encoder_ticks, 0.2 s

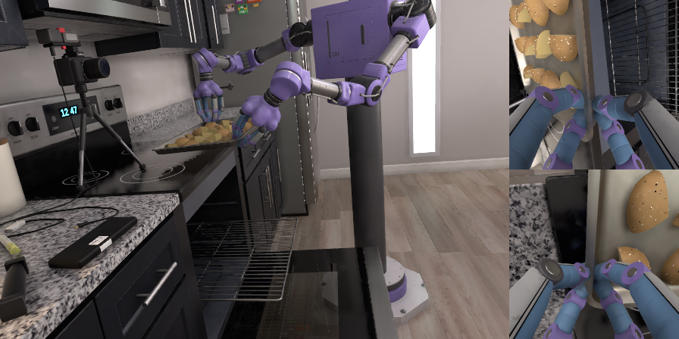R joints 1 75 112 114 -114 78, 470 -501 473, 5 2 -100, 94 -34 4, 2, tips 0 -12 178, 10 1 178, 0 10 178, -12 -2 179. L joints 43 -16 64 67 -109 21, 730 -91 463, 13 -72 -68, -84 29 -46, 0, tips 0 10 176, 18 -1 178, 4 -10 179, -10 1 178. Camera 1641 785 712, -71 -65 -27, -64 76 -12
2061,2904,3319,3348,749,2940,2,0,-12,178,10,1,178,0,10,178,-12,-2,179,2538,1868,2774,2809,808,2281,0,0,10,176,18,-1,178,4,-10,179,-10,1,178

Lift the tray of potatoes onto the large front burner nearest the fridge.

2062,2881,3273,3312,744,2900,0,1,11,162,-25,-7,150,0,-24,151,22,9,154,2590,1858,2642,2796,900,2196,0,0,-11,162,-11,8,157,-12,20,156,24,-2,153
